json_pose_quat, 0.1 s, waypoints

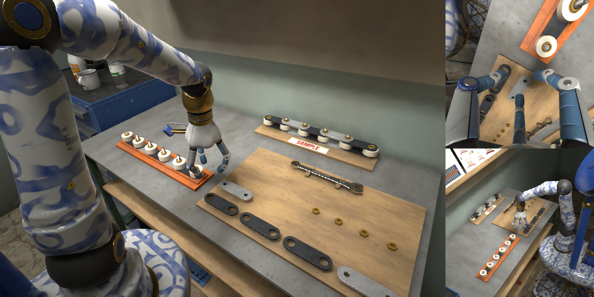R 402 52 102, 1 1 -100, 100 0 1, 52, tips 0 -34 147, 29 17 146, -29 17 147. Base. Camera 29 -342 542, 61 54 -58, 63 -78 -7
{"arm": {"position": [0.402, 0.052, 0.102], "rotation": [0.000, -0.707, -0.707, -0.007], "gripper": 0.052, "thumb": [0.000, -0.034, 0.147], "index": [0.029, 0.017, 0.146], "middle": [-0.029, 0.017, 0.147]}, "base": [0.000, 0.000, 0.000]}

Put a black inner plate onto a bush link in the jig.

{"arm": {"position": [0.398, -0.025, 0.102], "rotation": [-0.004, -0.706, -0.708, 0.000]}}
